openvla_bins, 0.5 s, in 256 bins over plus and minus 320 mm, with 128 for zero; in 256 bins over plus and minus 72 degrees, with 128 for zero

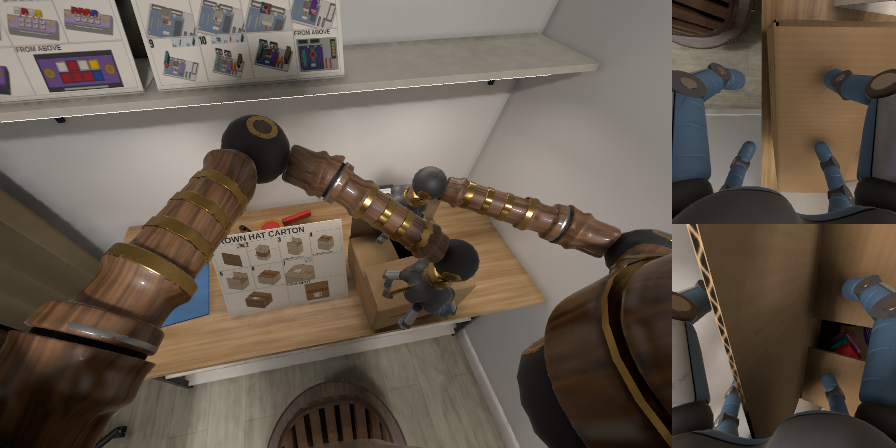R 198 -26 909, -11 26 96, -51 81 -28, 173, tips 0 -95 179, 98 1 178, 2 98 178, -95 0 179. L 220 211 745, -4 50 86, -87 -44 22, 131, tips 0 76 179, 75 0 179, 0 -75 179, -78 3 179. Base. Camera 909, 0 -62 -78

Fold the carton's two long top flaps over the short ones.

127 124 131 128 128 128 220 128 128 128 127 128 128 128 127 128 128 128 128 128 130 131 128 128 128 154 128 126 128 125 128 128 128 131 128 130 128 128 128 128 128
